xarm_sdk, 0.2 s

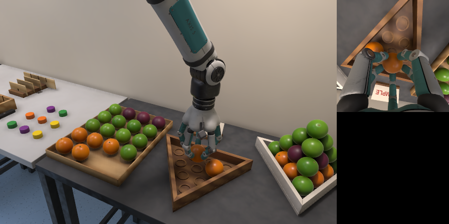R 660 -70 938, -1 0 -100, 18 98 0, 45, tips 0 -30 146, 28 -8 146, 18 25 146, -19 25 146, -30 -10 146. Base. Camera 194 -467 1404, 57 66 -49, 77 -64 4
arm.set_servo_cartesian([659.6, -69.7, 937.9, -179.8, -0.4, 169.6])
arm.set_gripper_position(242)
arm.move_thumb(0.0, -30.2, 146.4)
arm.move_index(27.5, -8.3, 146.4)
arm.move_middle(17.8, 24.5, 146.0)
arm.move_ring(-18.5, 24.9, 146.1)
arm.move_little(-29.6, -9.7, 146.5)
base.move(0.0, 0.0, 0.0)

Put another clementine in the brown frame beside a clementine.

arm.set_servo_cartesian([660.4, -70.1, 936.4, -180.0, 0.1, 169.4])
arm.set_gripper_position(162)
arm.move_thumb(0.0, -19.1, 141.9)
arm.move_index(13.1, -4.5, 139.9)
arm.move_middle(9.2, 12.3, 139.4)
arm.move_ring(-9.1, 13.0, 139.5)
arm.move_little(-13.9, -5.5, 140.2)
base.move(-0.2, 0.1, 0.0)
